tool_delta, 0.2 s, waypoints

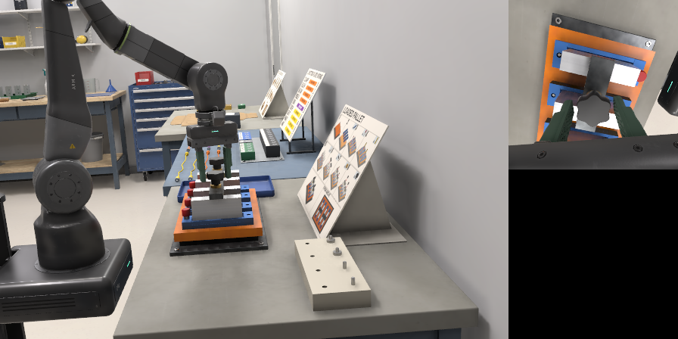R -109 299 1246, 0 100 0, -93 0 -36, 51. Base. Camera 454, -1 23 97, 100 6 0

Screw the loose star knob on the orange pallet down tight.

R500500499500500445500 B500500500
